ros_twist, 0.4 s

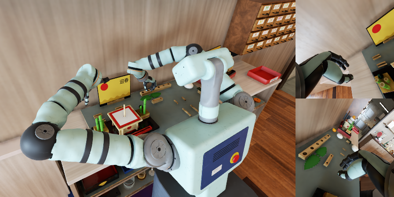R 535 -51 967, 11 -2 -99, -18 -98 0, 11, tips 13 29 104, 20 52 105, 6 52 105. L 498 331 1054, 0 0 -100, -94 -34 0, 22, tips 13 -22 105, 20 -57 105, 5 -57 105. Base. Camera -179 444 1584, 65 -45 -62, -53 -84 5

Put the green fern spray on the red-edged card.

right_twist: {linear: {x: 0.077, y: -0.078, z: -0.061}, angular: {x: 0.08, y: -0.17, z: 1.52}}
right_gripper: {position: 0.011}
right_thumb: {thumb_x: 0.000, thumb_y: 0.000, thumb_z: 0.000}
right_index: {index_x: 0.000, index_y: 0.000, index_z: 0.000}
right_middle: {middle_x: 0.000, middle_y: 0.000, middle_z: 0.000}
left_twist: {linear: {x: 0.000, y: 0.000, z: 0.000}, angular: {x: 0.00, y: 0.00, z: 0.00}}
left_gripper: {position: 0.022}
left_thumb: {thumb_x: 0.000, thumb_y: 0.000, thumb_z: 0.000}
left_index: {index_x: 0.000, index_y: 0.000, index_z: 0.000}
left_middle: {middle_x: 0.000, middle_y: 0.000, middle_z: 0.000}
cmd_vel: {linear: {x: 0.000, y: 0.000}, angular: {z: 0.000}}
